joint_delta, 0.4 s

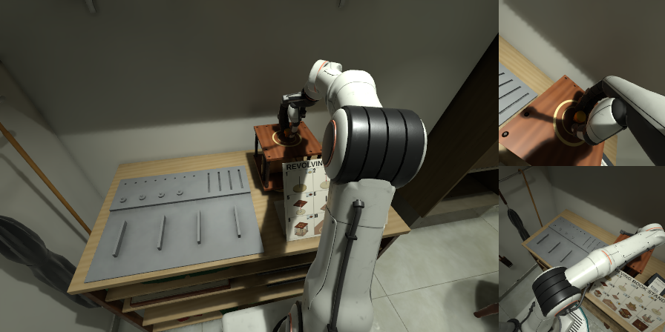R joints 20 20 83 7 53 -51, 722 -163 1085, -1 -1 -100, 99 11 -1, 31, tips 21 40 177, 34 93 178, 9 93 178, -14 57 94, -31 55 85. Torso joints 495. Base. Camera 23 140 1568, 72 -14 -67, -19 -98 0

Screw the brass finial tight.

R544603352555754082499t500501500i500499500m500499500r500500500l501500499
